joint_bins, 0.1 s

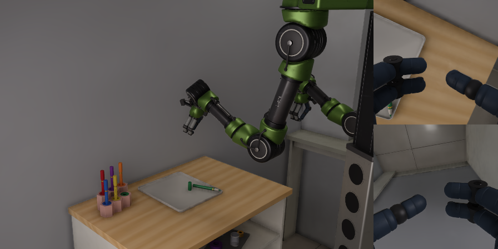R joints -20 20 100 -43 -108 -109, 574 -116 207, 7 2 -100, -39 92 -1, 18, tips 0 -18 129, 12 17 131, -12 17 131. L joints 30 9 111 39 -87 109, 561 416 206, 32 17 -93, 70 -70 11, 19, tips 0 19 130, 12 -18 131, -12 -17 131. Torso joints 711. Base. Camera -1053 940 781, 91 -28 -31, -30 -96 1

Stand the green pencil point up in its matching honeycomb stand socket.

127 128 128 127 127 128 37 128 128 128 128 128 128 128 128 128 129 128 128 129 128 127 39 128 128 128 128 128 128 128 128 128 128 126 133 130
